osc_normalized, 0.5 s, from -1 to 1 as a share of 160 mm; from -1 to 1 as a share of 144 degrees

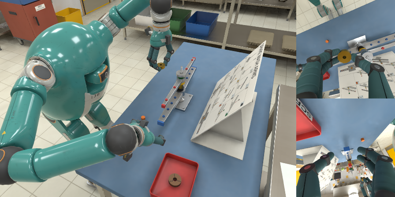R 504 -193 113, -4 72 -70, -99 8 15, 58, tips 0 -38 146, 12 37 146, -12 37 147. L 439 55 223, 1 0 -100, 43 90 1, 24, tips 0 20 145, 12 -21 146, -12 -21 146. Base. Camera 716 -601 663, -35 67 -66, 90 44 -4

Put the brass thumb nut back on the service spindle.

[0.000, 0.000, 0.000, 0.000, 0.000, 0.000, 0.09, 0.000, 0.000, 0.000, 0.000, 0.000, 0.000, 0.000, 0.000, 0.000, 0.347, 0.346, -0.009, -0.002, -0.002, 0.258, 0.86, 0.000, 0.000, 0.000, 0.000, 0.000, 0.000, 0.000, 0.000, 0.000, 0.000, 0.000, 0.000]
